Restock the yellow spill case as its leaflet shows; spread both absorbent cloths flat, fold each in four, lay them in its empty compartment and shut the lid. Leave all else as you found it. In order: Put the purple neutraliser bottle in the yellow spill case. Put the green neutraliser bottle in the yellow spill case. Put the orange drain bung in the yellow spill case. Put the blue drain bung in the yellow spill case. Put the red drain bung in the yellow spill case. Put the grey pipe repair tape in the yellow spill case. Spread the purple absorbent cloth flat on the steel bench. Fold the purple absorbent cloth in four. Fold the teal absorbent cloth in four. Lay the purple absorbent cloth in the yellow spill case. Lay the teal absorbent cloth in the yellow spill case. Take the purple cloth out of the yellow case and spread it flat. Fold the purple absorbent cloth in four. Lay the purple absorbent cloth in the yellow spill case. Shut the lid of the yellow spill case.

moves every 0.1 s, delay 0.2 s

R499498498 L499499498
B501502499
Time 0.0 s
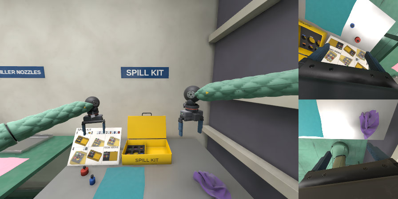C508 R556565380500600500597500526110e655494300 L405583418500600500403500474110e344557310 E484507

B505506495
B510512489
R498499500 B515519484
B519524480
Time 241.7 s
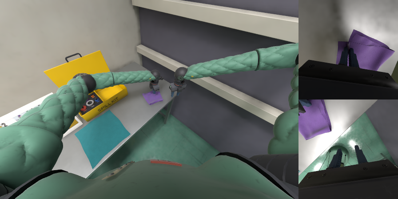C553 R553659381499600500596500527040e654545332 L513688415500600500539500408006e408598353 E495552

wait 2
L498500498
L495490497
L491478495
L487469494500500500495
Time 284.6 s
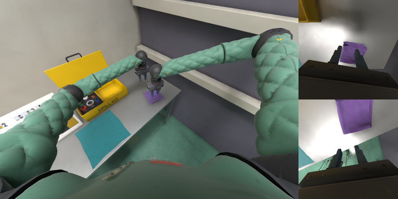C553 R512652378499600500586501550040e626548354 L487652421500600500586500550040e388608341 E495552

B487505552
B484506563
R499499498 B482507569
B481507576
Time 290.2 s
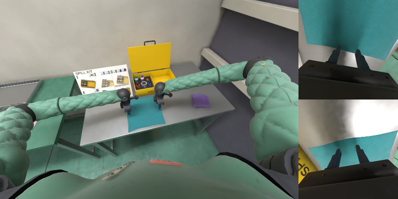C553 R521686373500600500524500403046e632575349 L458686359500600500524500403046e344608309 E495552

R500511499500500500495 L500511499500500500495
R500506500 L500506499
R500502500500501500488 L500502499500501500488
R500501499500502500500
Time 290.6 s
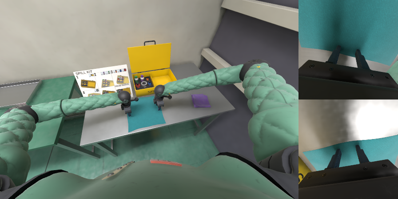C552 R521689373500600500524500403034e631578350 L458689360500600500524500403035e345610309 E495552

R500501499500502500490 L500502499500501500490
L500502499500502500500
R500501499500501500490 L500502499500502500490
R501501499500502500500 L500502499500502500500
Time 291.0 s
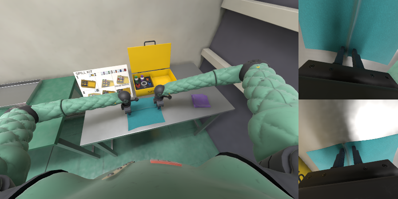C552 R521689373500600500522500402024e631578350 L458689360500600500522500402025e345610309 E495552

R501501499500502501493 L500502499500502500493
R500501499500502501493 L500502499500501500493
R500501498 L500502498500501500500
L500501498
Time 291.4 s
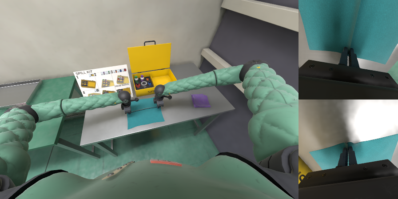C552 R521689373500600500519500402005e631578349 L458689360500600500519500402007e345610310 E495552

hold
R500500498
hold
hold
R501500499500500500495
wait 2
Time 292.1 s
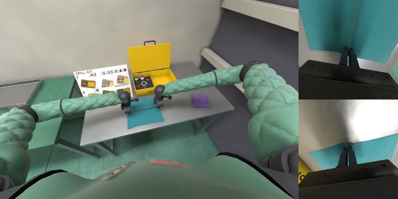C552 R521689373500600500519500402005e631578349 L458689360500600500519500402006e345610309 E495552

R500498498 L500498499
R500485499 L500486499
R500470500e502485502 L500470500500500500495
R500455502501499500500e503476503 L500456501500499500500e495480508
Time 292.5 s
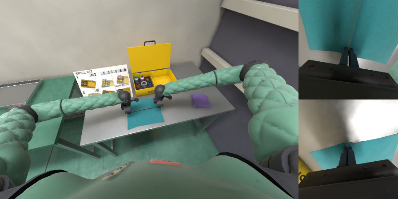C553 R521687373500600500519500402002e632577348 L458687359500600500519500402005e344609309 E495552

R499448503e504473502 L499448503
R497445508500499500500e502472503 L498445508500499500500
R497448513 L497448513500499500500
R496449519500499500500 L496449518
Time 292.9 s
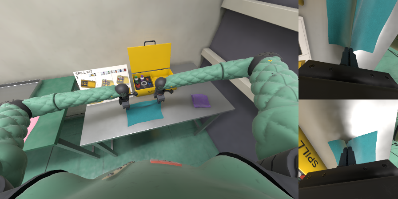C552 R520667375500600501520501402002e635566349 L457667362500600500520500402003e342600312 E495552

R495452523 L495452522500499500500
R493457528 L493457528
R492468530 L493468529
R495498518502499500500e487500508 L496498518502500501500
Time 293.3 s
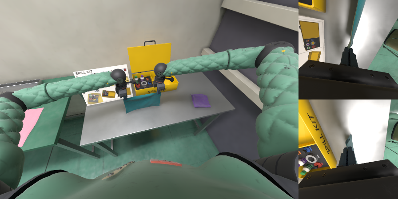C552 R518647385499600500521500402002e634556350 L455647371500600500521500402003e341591316 E495552

R499527502504499500500e491513505 L500527501504500501500
R504541482506500501500e502522498 L504540482506500502500
R508538469508500502500e510525492 L507538469508500502500
R510534461509500503500e514523489 L510534462509500502500
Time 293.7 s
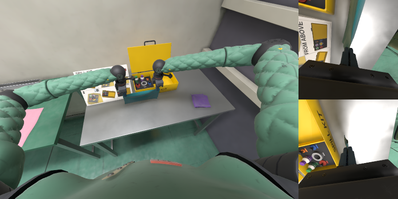C553 R518656385499600506521506403002e633558350 L455656371498600506521507403003e342593315 E495552

R510533459509500503500 L510533459509500502500
R510532461509500502500 L510532460509500502500
R509532461509500502500 L509532461509500502500
R509531462510500502500 L509531462510500502500
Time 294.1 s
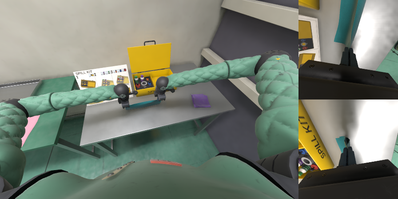C552 R522671369496598520521520404002e639568345 L459671355496598520521520404003e341602310 E495552

R508527465510500502500e508525489 L508526466510500502500
R507522470508500502500 L507521471508500502500
R506517476507500502500 L506517475507500502500e506515496
R505514480506500502500 L505515479506500502500
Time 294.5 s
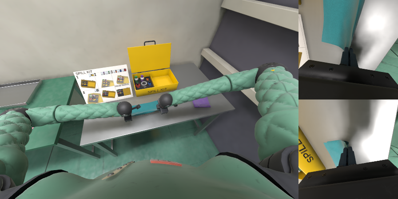C552 R525682356493595532520533408002e643579340 L462682342493594532520533408003e342612305 E495552

R504512482506500501500 L504512482505500501500
R502507488 L502507488503500501500
hold
hold
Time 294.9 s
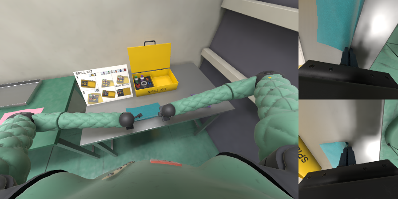C552 R526686351492592538520539410002e645586336 L463686336492592538520539410003e344617303 E495552

hold
R500499499
L500499499
R501499499
hold
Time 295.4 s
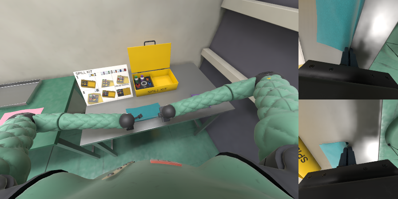C552 R526686350492592538520539410002e645586336 L463686336492592538520539410003e344617303 E495552

hold
R500499499
hold
R500499499500500500518 L500499499501500500518
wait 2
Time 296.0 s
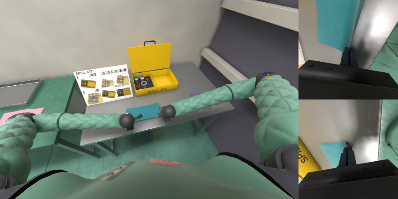C552 R526686350492592538520538410015e646586336 L463686336492592538520539410003e344617303 E495552

hold
R500497497 L500497497
R502487487 L502488489500499499500
R504476478500497499504e506489498 L505477481499497498504
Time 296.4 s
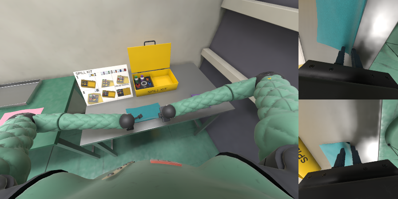C552 R526686350492592538520539410020e646586336 L463686336492592538520539410021e344617303 E495552

R501469475500488495500e501479506 L507468486497488495500
R496468479499479491508e492472515 L507467499495479491504
R491472485497474489500e483468522 L507473513493474489500
R487480492497473489504e476469525 L507481521492473490504
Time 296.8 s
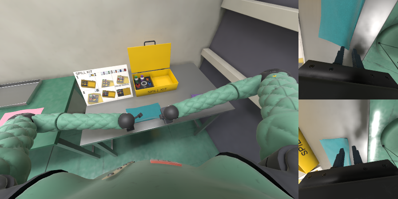C552 R526673341492593535541535416028e646578338 L465673333493595532542531415029e344618303 E495552

R483486495497472489500 L508486526492471490500
R480490495497472489504 L510489528492471491504
R479493494496472490500 L510493528492472493500
R478494495496471491504 L512494530492471493504
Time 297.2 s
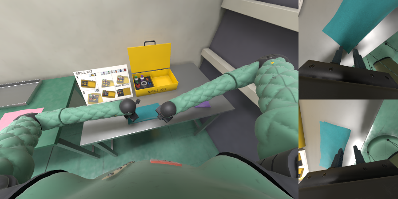C552 R519668338494596528576522440036e636567348 L470668344496599517577514438037e349622305 E495552

R478496496496472492500e460474524 L512497531493471494500
R476498496497471492505 L513498532492471496505e525513514
R475498497497471493500 L514499532491471497500e528512516
R475499498496472493504 L514498533491471497504
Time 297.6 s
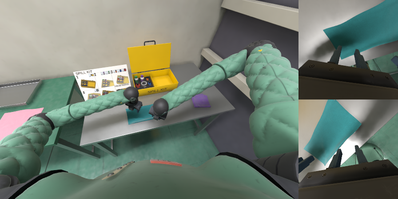C552 R509667337495598520597509477045e619556359 L475667357499600503597502475046e359628309 E495552

R474498500496472494500 L515499532491471499500e527503522
R472498502496473495500 L516498530492473500500e524494526
R473498509497481497500 L517497521495481500500e521496521
R476499514498490498500 L516498509497489500500
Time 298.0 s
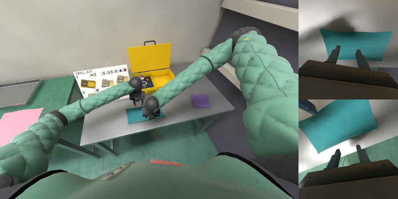C553 R498667338497599513599501516049e601547366 L482667370502599490599500515050e370629317 E495552

R485498510499496499500 L510499502
R495498503
hold
hold
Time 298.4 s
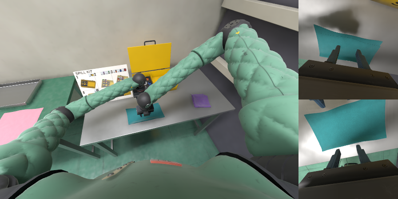C553 R493667342498599511598500521049e594544368 L486667372503599488598500522050e374630320 E495552

L501499499
hold
hold
L501499499
L501499499
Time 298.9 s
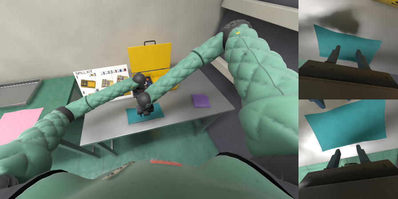C553 R493667342498599512598500521049e594544368 L486667372503599488598500521050e374630320 E495552

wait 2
R500515500500498500504 L500515500500498500504
R500532502500497500508 L501531501500497500508
R501540503500497500500e506543499 L501539502500497500500
R501536503501497500500e508547496 L501536502500497500500
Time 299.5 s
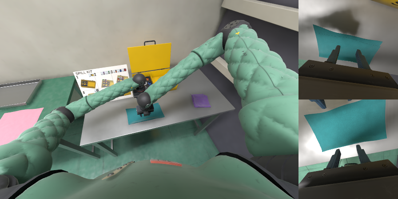C552 R493672342497599511597500523058e593550369 L486672372503599488597500523051e375632318 E495552

R502528501 L501529500
R501519500500499500500 L501519499
R500513499 L500513499
R499512498500500500496 L500511499501500500496
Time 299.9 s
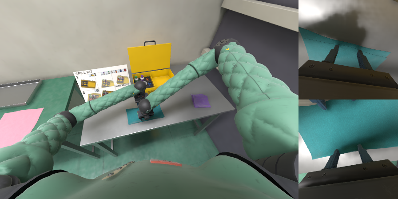C553 R493687344497599511597500526057e595564367 L486687373503599488597500526058e376636315 E495552

R500507499 L500507499
R501505500501501500490 L500505499500501500490
hold
R501504500500502500490 L500505499499502500493
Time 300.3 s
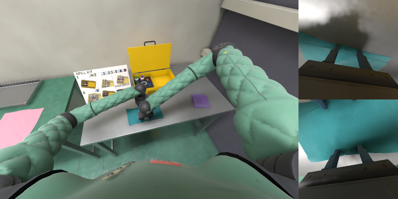C552 R493690344497599511597500526057e595566368 L486690374503599489597500526048e376637315 E495552

R501504500500502500493
R501504500500502499490 L500505499500502500492
R501504499500502499490
R501504499500502500490 L500505498500502500490
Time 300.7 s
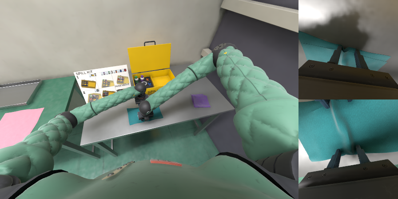C552 R492689345497599512597500524047e595566368 L486690374503599489597500523033e376637316 E495552

R501504500500502500490
R501504500500502500490 L500505498500501500490
R501504499501502500490 L500505498499502500490
R501504499501502500490 L500504498499502500493
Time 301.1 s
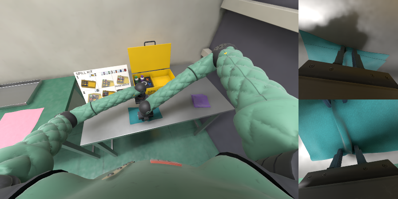C552 R492689345497599511598500521029e595567368 L486689374503599489598500521015e376636316 E495552

R501504499500502500490 L500505498500502500493
R501504499500501500490
R501504499500501500491 L500504498
R501503499500501500494
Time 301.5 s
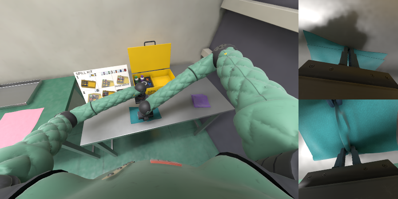C552 R493689345497599512598501519012e596567368 L486689374503599489598500519006e376636316 E495552

R501503499500500500494 L500503498499500500495
R501503499500500500494
hold
hold
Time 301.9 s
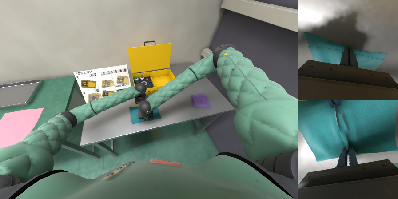C552 R493689345497599512598501518007e596567367 L486689374503599488598500519003e376636316 E495552

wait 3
R501501498 L500501499500500500500
R501491498500499499500 L500491499500499500500
R500478498500498499500 L500478499
R500469498500498500500 L500469499500498500500
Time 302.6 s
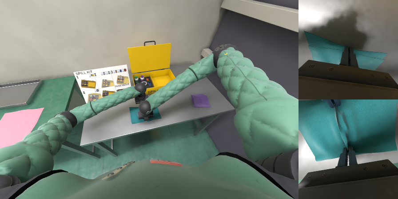C552 R493688344497599512598501519003e596567367 L486688373503599488598499519003e376636316 E495552

R500470497500498500500e501477501 L500470498500498501500
R500481498 L500480498
hold
hold
